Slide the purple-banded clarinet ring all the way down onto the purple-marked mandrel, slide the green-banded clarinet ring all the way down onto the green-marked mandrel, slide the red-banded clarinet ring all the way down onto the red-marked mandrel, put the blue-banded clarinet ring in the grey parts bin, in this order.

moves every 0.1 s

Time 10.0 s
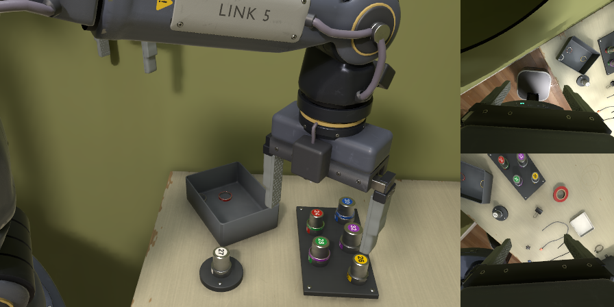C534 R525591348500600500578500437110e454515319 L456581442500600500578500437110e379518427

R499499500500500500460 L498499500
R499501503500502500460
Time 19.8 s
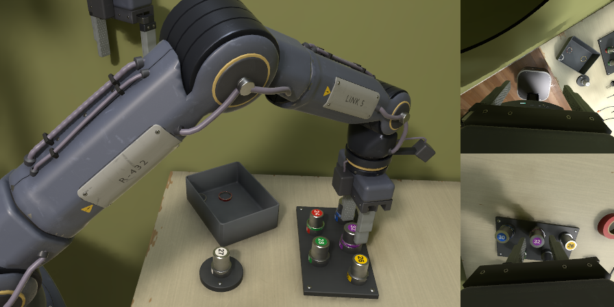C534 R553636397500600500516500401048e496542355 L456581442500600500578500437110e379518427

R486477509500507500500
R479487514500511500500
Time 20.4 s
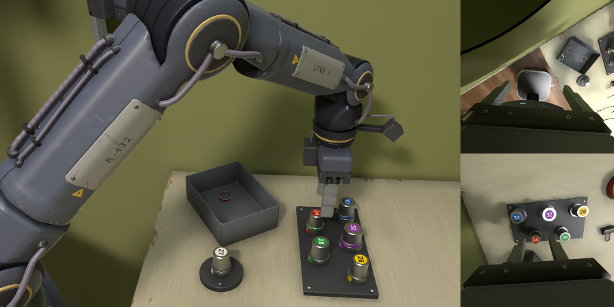C534 R541631406500600500491500400048e489536358 L456581442500600500578500437110e379518427

R493508503500507500500
hold
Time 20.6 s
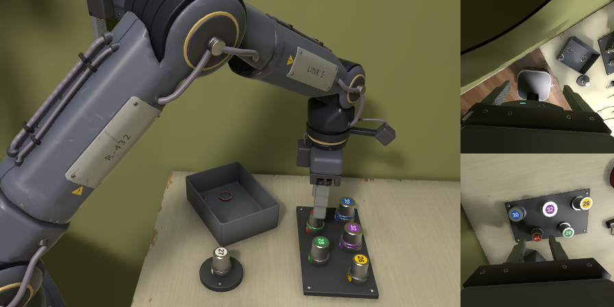C534 R539633407500600500485500401048e489536359 L456581442500600500578500437110e379518427

hold
R499499500
hold
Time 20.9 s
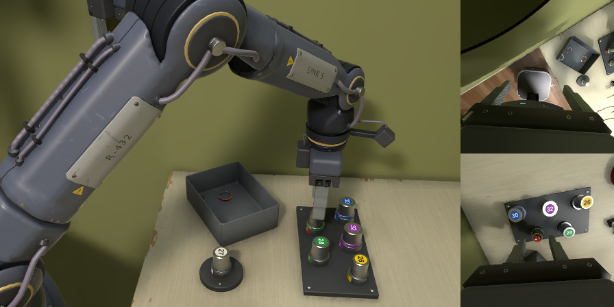C534 R539633407500600500485500401048e489536359 L456581442500600500578500437110e379518427

R499501500
R499505499
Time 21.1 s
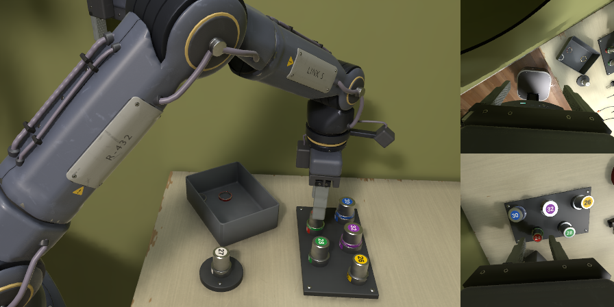C534 R539633407500600500485500401048e489536359 L456581442500600500578500437110e379518427

R499511499
R499517500
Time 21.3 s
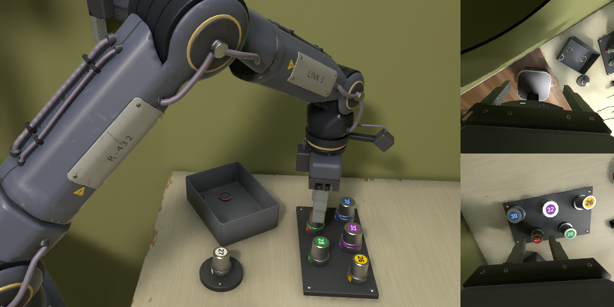C534 R539636407500600500485500401048e490537360 L456581442500600500578500437110e379518427

R498519500
R499516499
